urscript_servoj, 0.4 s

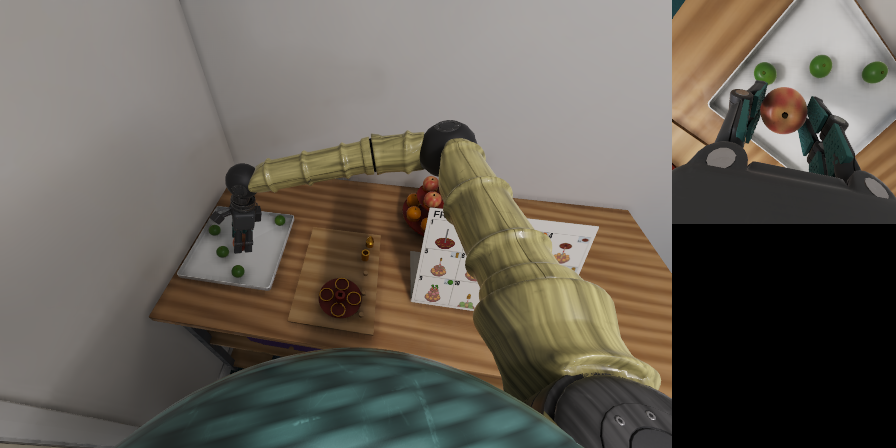R joints 84 19 78 95 88 62 -20, 701 150 122, -2 26 -97, 99 10 0, 51. Torso joints 773. Base. Head -13 50. Camera 126 -17 818, 63 -14 -76, -22 -98 0
servoj([1.4709, 0.3297, 1.3550, 1.6595, 1.5375, 1.0860, -0.3486])
rq_move(138)
set_torso([0.773])
set_base([0.000, 0.000, 0.0000])
set_head([-0.2198, 0.8670])

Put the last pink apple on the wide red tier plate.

servoj([1.5167, 0.5484, 1.3284, 1.8369, 1.4990, 1.0710, -0.1741])
rq_move(145)
set_torso([0.771])
set_base([0.000, 0.000, -0.0005])
